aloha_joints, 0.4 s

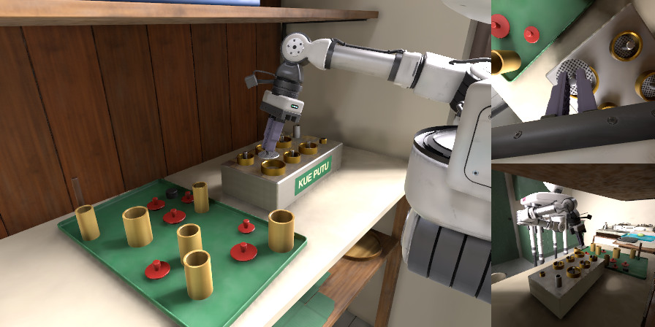R joints 76 104 -76 104 120 -87 135, 694 -109 164, 8 31 -95, 97 -24 0, 11. Torso joints 529. Base. Camera 154 345 420, 75 -53 -40, -59 -81 -3
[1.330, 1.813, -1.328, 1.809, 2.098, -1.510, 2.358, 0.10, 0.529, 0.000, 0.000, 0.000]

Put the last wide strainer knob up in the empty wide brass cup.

[1.392, 1.797, -1.324, 1.822, 2.095, -1.528, 2.331, 0.00, 0.528, 0.000, 0.000, 0.000]
